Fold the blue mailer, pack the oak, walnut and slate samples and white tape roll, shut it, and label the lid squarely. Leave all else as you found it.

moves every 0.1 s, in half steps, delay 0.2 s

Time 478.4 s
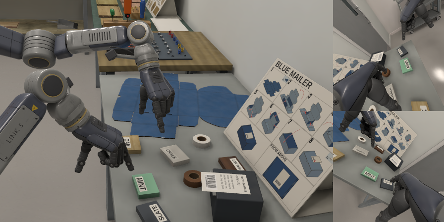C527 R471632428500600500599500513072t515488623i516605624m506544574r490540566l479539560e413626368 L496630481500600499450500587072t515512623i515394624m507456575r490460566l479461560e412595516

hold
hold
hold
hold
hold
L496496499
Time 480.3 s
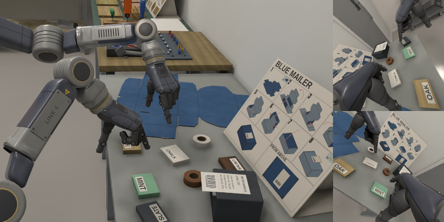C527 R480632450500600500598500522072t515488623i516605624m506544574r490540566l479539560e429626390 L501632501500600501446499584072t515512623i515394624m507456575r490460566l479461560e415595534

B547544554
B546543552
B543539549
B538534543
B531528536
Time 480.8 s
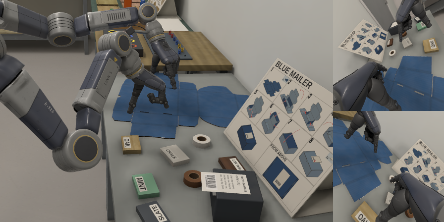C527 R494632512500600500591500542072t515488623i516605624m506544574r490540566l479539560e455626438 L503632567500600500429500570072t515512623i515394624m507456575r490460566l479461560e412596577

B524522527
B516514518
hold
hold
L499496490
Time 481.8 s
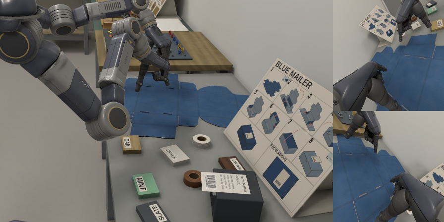C527 R495632548500600500585500553072t515488623i516605624m506544574r490540566l479539560e467626470 L498632603500600500421500561072t515512623i515394624m507456575r490460566l479461560e407596602

hold
hold
R499526498 L499526498
R501554497 L503554495
R503576495 L502576493
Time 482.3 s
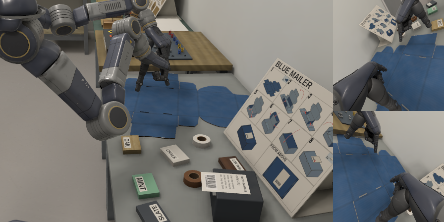C527 R495632548500600500585500553072t515488623i516605624m506544574r490540566l479539560e467626470 L498632604500600500421500561072t515512623i515394624m507456575r490460566l479461560e407596603

R504584492 L502582493
R503578495 L500578494
R499564498e469520483 L499564496
R497546499 L499546498
R497532499 L497530499
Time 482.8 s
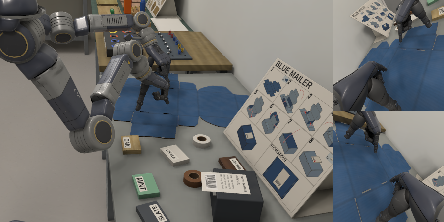C527 R496651548500600500585500553072t515488623i516606624m506544574r490540566l479539560e456634465 L499651602499600500421500561072t515512623i515394624m507456575r490460566l479461560e407602598

R499524498 L497522499
R497520499 L497520499
R497510499 L497510499500502500500
hold
L496504499500500500500
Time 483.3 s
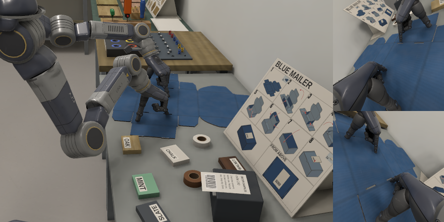C527 R496661547500600500585500553072t515488623i515606624m506544574r490540566l479539560e451637463 L499660602500600500421500561072t515513623i515394624m507456575r490460566l479461560e408604596

hold
hold
R506504498500492500500 L484506497501488502500
R514506498500484500500 L472508496501476502500t500499500
R520504496500478500500 L460508494500470500500
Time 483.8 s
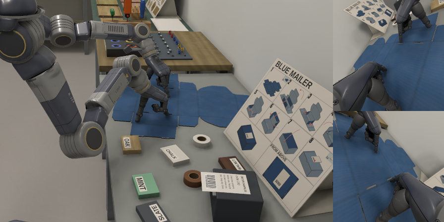C527 R496661547500600500585500553072t515488623i515606624m506544574r490540566l479539560e451637463 L499660602500600500421500561073t515513623i515394624m507456575r490460566l479461560e409604595

R522504495500474500500i500501500 L457508491500466500500e430556516
R525504498500472500500t498503501 L456508487499464503500i500503501e432548511
R525504500500470500500 L455508485499464503500t504500500
R523504499500470500500i500502499 L455508477498468501500t505500501i501504502
R520504496500472500500t498504501i500503499 L454508468498472501500
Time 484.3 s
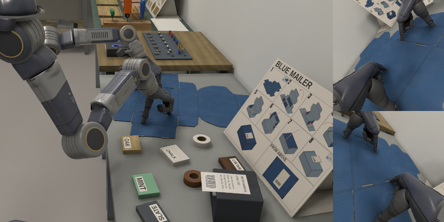C527 R501661547500600500572500569073t516486622i515604624m506544574r490540566l479539560e454635460 L491661601500600501407500538073t512512623i515392623m507456575r490460566l479461560e392617600

R513504489498472501500t497504501i500505498e518486484 L455508464499476503500t506499501i501505502
R505506482498470501500i500507498e510490478 L457508463499480503500
R497506476500470500500i500506498e501496477 L458508461499480503500
R491504473500472500500t496502500i500505498 L458508459501480502500t505499500
R491506473500476500500t496501500 L458508461501482502500
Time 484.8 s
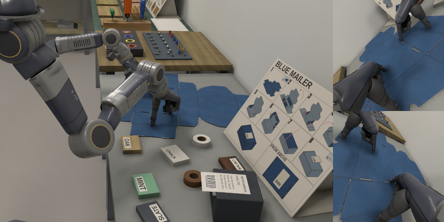C527 R505661545500600500551500586071t516489623i515604624m506544574r490540566l479539560e458632456 L480660594501600500401501514072t515512623i515394624m507456575r490460566l479461560e379628596

R493502479500480500500t496500500i500499501 L462506468499484503500
R496490487t496499500i500498501 L477492480498490501500
R498474494t497498499 L489478491t502501499
R499462498502498499500t500498500 L495466497t499501500
R498462501t502498500 L497462499t496501500i499498499
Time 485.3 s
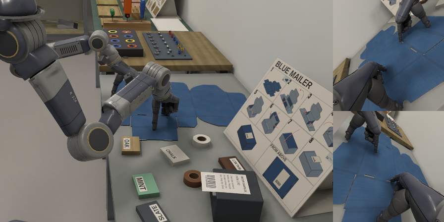C527 R503661541500600499534501594071t514490624i515608623m506544574r490540566l479539560e458631452 L472660586500600500400500500070t518511623i516394624m507456575r490460566l479461560e372635590

R496476499 L497476499
Rt502500500 L497492499i500497499
hold
hold
hold
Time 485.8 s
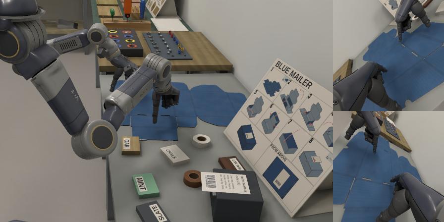C527 R503653540500600500534500594072t514488623i515606624m506544574r490540566l479539560e460630452 L471654585500600500400500500070t515512623i515397625m507456575r490460566l479461560e374633592

hold
R498500501
L500500500
R498500501
L498498501
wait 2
R506496506500498500500t500513502i500492502 L502498512500502500500t500487502i500508502
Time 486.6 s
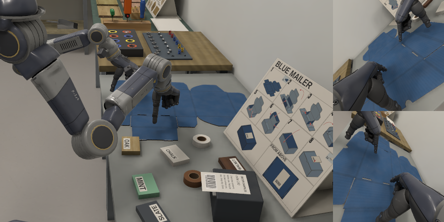C527 R503654540500600500533500594072t515488623i515606624m506544574r490540566l479539560e461630452 L471654585500600500400500500072t515512623i515394624m507456575r490460566l479461560e374633592

R514494512502494499500t500516500i500488502 L506496525500506500500t500484500i500512502
R523492520502490499500t500515497i500488501 L509492541499508498500t500485497i500512501
R529490524502490499500t500511492i500488495 L510490551499512496500t500489491i500511494e505478530
R533488530502488499500i500489489 L513490559501514496500t500494493i500511490e508472533
R538488532504486499500i500494492 L514488563501514497500t499497495i499506493
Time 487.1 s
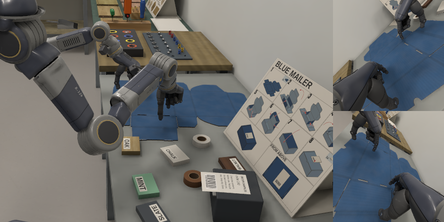C527 R507653544500600501529499596049t515505622i515593625m506544574r490540566l479539560e464627454 L473653592501600500400501505048t516495622i516408626m507456575r490460566l479461560e375631594

R540486533504486499500t500503494i500497492 L514488563499514498500t499497494i499504492
R539488531504486499500t500506497i500497501m500500499r500500499l500500499 L514488563499514496500t500495497i500503500m500500499r500500499
R541490531504484499500t500502496i500498497m501500500r500500499 L513488561499514496500t500498497i500501497
R545492528506484498500t500503499i500496499m500500499e531462536 L515490560499516496500t500500499i500500498
R547500521506484498500t500498498i500501497m500500501r500500501 L516496562501516496500
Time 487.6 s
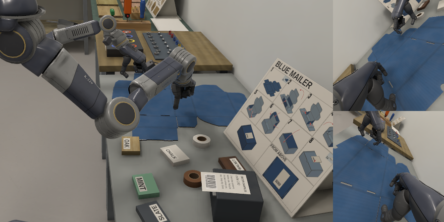C527 R518650553500600503516497599035t515513613i515582616m506544574r490540566l479539559e473619462 L478650609503600499402503518035t515487613i515418616m507456574r490460566l479461560e378624602

R547508514506484498500r500500501l500500501 L518504562500518494500m500500501
R542514507506484498500i500502499 L518512555498518494500
R536514501506486498500 L517516547498518494500
R528512497506490498500 L512516536500514494500
R520508498504492499500 L508512525501510496500
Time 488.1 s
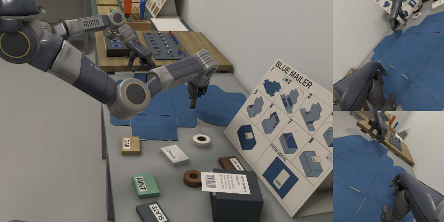C527 R531652558500600508500492600036t515512611i515582613m506544575r490540566l479539560e479610472 L483651625507600497406508534036t515488612i515418613m507456575r490460566l479461560e385614607

R508504499
L499500503499502498500
hold
hold
hold
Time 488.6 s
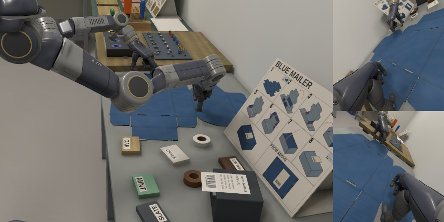C527 R535653558500599510495490599036t515512611i515582612m506544575r490540567l479539560e481607477 L485654630510599495409511540036t515488612i515418613m507456575r490460566l479461560e391609607

hold
R489498497500504500500t500496508i500507511 L503496497501492502500t500504507i500492511
R478498497498510501500t500487513i500517513 L508492498501484502500t500513512i500483513
R472500496498516501500t501480511i501519509 L514486498501476504500t501521510i501479508
R465500496496518501500t501482504 L516484497499472504500t501518504
R463498497496518501500i501507498 L520484496499470504500t501511500i501494499
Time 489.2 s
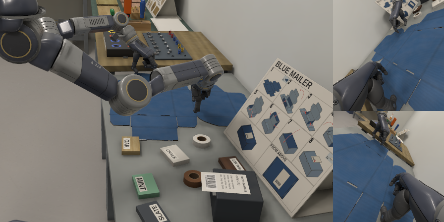C527 R533653558500600510499490600046t515506619i514591623m506544575r490540567l479539560e480609474 L486653630509600496407510535046t515493619i514408623m507456575r490460566l479461560e390610607

R461498498496520501500t499495499i500503499 L520486496499468504500t499505499
R461500498496520501500e488518475 L520488498501468504500i500499500
R461498498498520501500 L518490498501466504500e511490501
R461498498498520501500 L520492498499466504500
R461498498496520501500 L520496496499468504500
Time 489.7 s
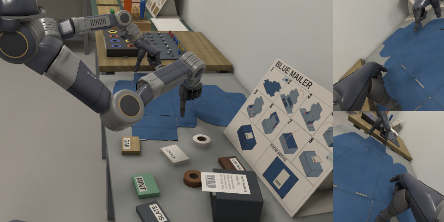C527 R523654557500600506517494598073t515488623i516606624m506544575r490540567l479539560e475616467 L491649630505600498400506507071t515512623i516396624m507456575r490460566l479461560e391610607

R463500497496520501500 L520502496501468504500
R463500497496518501500 L518506498502468506500
R463498497496518501500 L518510498500468506500
R461498498496520501500 L518510498499468504500
R463500497496520501500 L518512498501468504500
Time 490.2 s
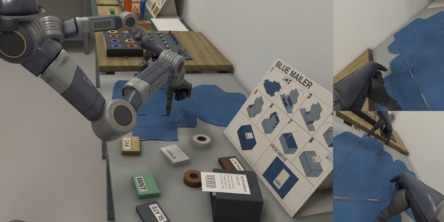C527 R514654556501600503535496594073t515487623i515606624m506544575r490540567l479539560e471622463 L497649629501600499403501476072t515513623i516394624m507456575r490460566l479461560e396608605

R466500498496518501500 L518512496501470504500
R470500497498514501500 L514510498499476504500
R477498499498510501500 L510504499501482502500
R487498498498506501500 L504500499500490500500
L499500498
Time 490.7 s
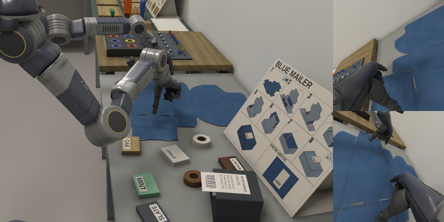C527 R505654556500600501549499587073t515487623i515606624m506544575r490540567l479539560e467626462 L502653629498600498412497452072t515513623i516394624m507456575r490460566l479461560e404604601

hold
hold
R500514500 L497512499
R498526501 L497524499
R497526499 L497528497
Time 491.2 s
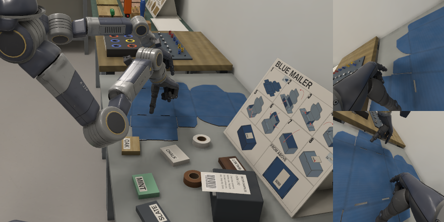C527 R503654556500600500553500585073t515487623i515606624m506544575r490540567l479539560e466626463 L503653629497600498415497447072t515513623i516394624m507456575r490460566l479461560e405603600

R497520499 L497522499
R497518499 L496518499
R500514500 L496512499
L491506499
R497502499 L482502497
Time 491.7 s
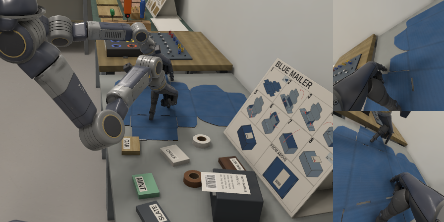C527 R503660556500600500553500585073t515487623i515606624m506544575r490540567l479539560e464628462 L503660629497600498415496447072t515513623i516394624m507456575r490460566l479461560e405605598

R497502499500496500500 L469502502
R497500499500492500500t500501500 L461500502500504500500
R497500499500488500500e511492494 L455500504i499502501e461520521
R500500500500486500500 L455500504501504502500
R500500500500486500500 L454500502499504503500i499503501
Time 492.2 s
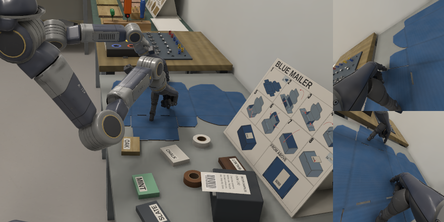C527 R503661556500600500549500587073t515487623i515606624m506544575r490540567l479539560e464628462 L497661629498600498414497448073t515513623i516392623m507456575r490460566l479461560e399610601

R499500498500484500500i499500500 L454500500498504501500i499503501
R499500498500484500500t500501501 L454500500500504500500
R499500498500484500500 L456502499500504500500
R499500498500484500500t500502500 L455502498499506503500
R499500498500484500500i500499500 L455500498499506503500
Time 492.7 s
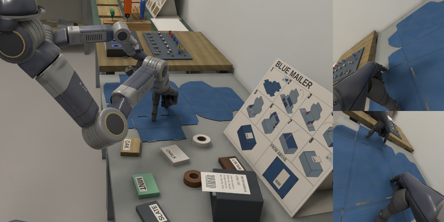C527 R503661556500600500536500593073t515488623i515606624m506544575r490540567l479539560e466626461 L485661630498600499413497452072t515513623i515394624m507456575r490460566l479461560e387616604

R500500500500482500500 L455500496i500502501
R498500501502482499500 L456502493500504500500
R497500499502484499500t498498499 L456500493500506500500
R497500499500484500500t498496498 L455500491e464514499
R499500498499484498500 L457500491499504503500
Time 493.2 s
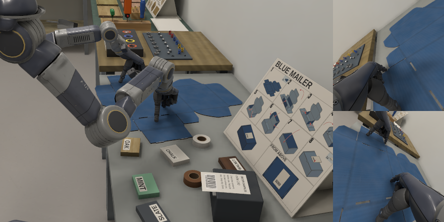C527 R503661556500600500520500598072t516488622i515606623m506544575r490540567l479539560e468625461 L473661629498600499410498456072t515513623i515395624m507456575r490460566l479461560e376622604

R500500500500484500500t499498499 L456500489499506503500
R499500498500484500500t501501502i501499500 L456500487
R497500499500486500500t501502502i501498500 L458500486500504500500
R497500499500490500500t501503502i500497501 L460500487500504500500
R498500501500492500500i500496501 L465500488498504501500i501500500
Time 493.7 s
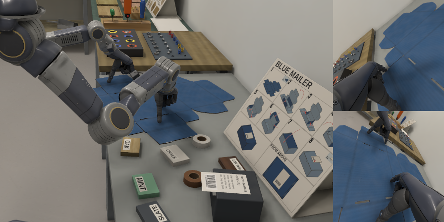C527 R503661556500600500506500600075t514485622i515605623m506544575r490540567l479539560e469623462 L462660626497600499409497459072t515513623i515395624m507456575r490460566l479461560e366627602

R498500501500494500500t501504501i500494502 L479500492
Ri500493502
Rt501503501i500493502
Ri500493502 L497500499501500502500
Ri500492502 Li500499500
hold
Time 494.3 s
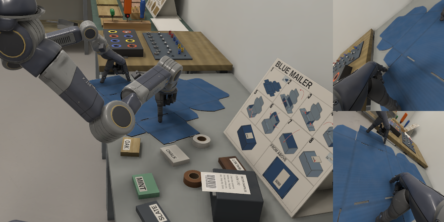C527 R503661556500600500500500600070t515488623i516601625m506544575r490540567l479539560e470622462 L456660624497600498408497461072t515513623i516396624m507456575r490460566l479461560e360631599

Ri500493502
Ri500493501 L499500498i499500500
hold
Rt500501500
Ri500495501
hold
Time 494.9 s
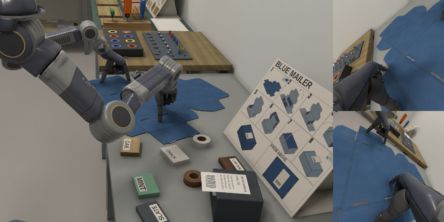C527 R503660556500600501500499600067t516488623i515597626m506544575r490540567l479539560e470622462 L456661624497600499408497461072t515513623i515394624m507456575r490460566l479461560e360631599

hold
Ri500495501
Rt499500500
hold
Rt499500499
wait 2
Rt501500501
Rt501500501i501495501 Li501500500
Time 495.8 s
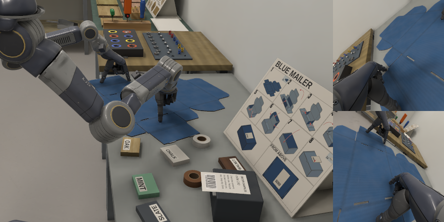C527 R503660556500600501500499600067t515489622i515597626m506544575r490540567l479539560e470622462 L456660624497600499408497461072t515513623i515394624m507456575r490460566l479461560e360631599

Rt501500501
Rt500499500
hold
hold
Li500499500
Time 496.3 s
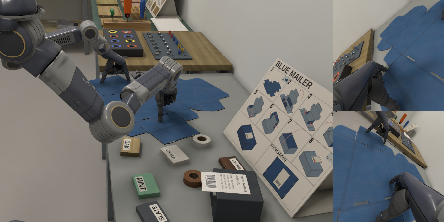C527 R503660556500600501500499600067t515488623i516597626m506544575r490540567l479539560e470622462 L456660624497600499408497461072t515513623i516395624m507456575r490460566l479461560e360631599

hold
hold
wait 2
Le509508489
Le519518473
Li499500500e523522465
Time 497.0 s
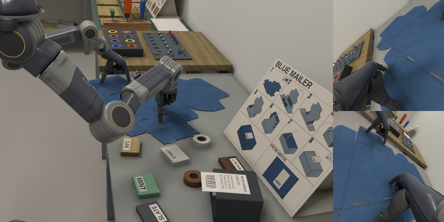C527 R503660556500600501500499600068t515488623i516597626m506544575r490540567l479539560e470622462 L456660624497600499408497461072t515513623i516394624m507456575r490460566l479461560e360631599

Le523520465
Le523516467
Li500501500e522514470
hold
L499502498
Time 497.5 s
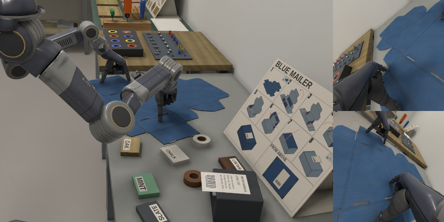C527 R503660556500600501500499600068t515488623i516597626m506544575r490540567l479539560e470622462 L456660624497600499408497461073t515513623i515394623m507456575r490460566l479461560e365636590

Ri500494501
Li501501501
hold
hold
hold
hold
